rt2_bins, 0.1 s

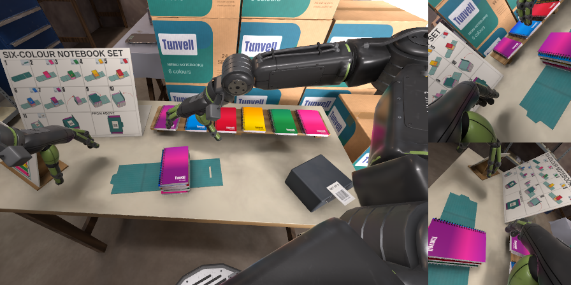R 459 -146 930, 1 2 -100, 70 71 2, 96, tips 15 -29 113, 21 122 113, 4 123 115, -13 124 111, -29 119 90. L 501 157 927, 1 -2 -100, -71 70 -2, 96, tips 15 12 123, 20 -106 124, 4 -100 125, -12 -105 122, -28 -104 102. Base. Camera 93 -34 1321, 59 -29 -75, -44 -90 0

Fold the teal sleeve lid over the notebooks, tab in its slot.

0 128 128 128 128 128 128 0 128 128 128 128 128 128 128 128 128 128 128 128 128 128 128 128 128 128 128 128 128 61 128 128 128 127 128 128 129 140 113 129 147 111 131 150 121 128 128 128
